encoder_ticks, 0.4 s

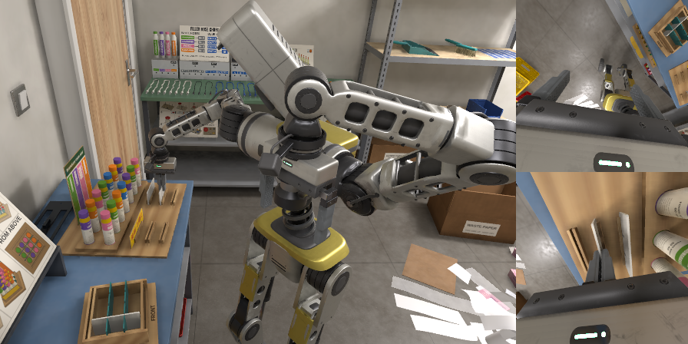R joints 101 130 -124 104 76 -67 -70, 113 -574 58, 0 0 -100, 75 -66 0, 2. L joints -15 131 51 106 -42 102 -134, 320 246 493, 0 0 -100, 0 -100 0, 110. Torso joints 476. Base. Camera 719 570 865, -60 -62 -50, -74 67 6
3198,3530,634,3229,2913,1282,1252,2,1878,3543,2626,3254,1567,3208,519,110,476,0,0,2048

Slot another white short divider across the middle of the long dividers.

3188,3534,652,3238,2918,1272,1252,0,1879,3542,2625,3254,1567,3208,519,110,476,0,0,2048
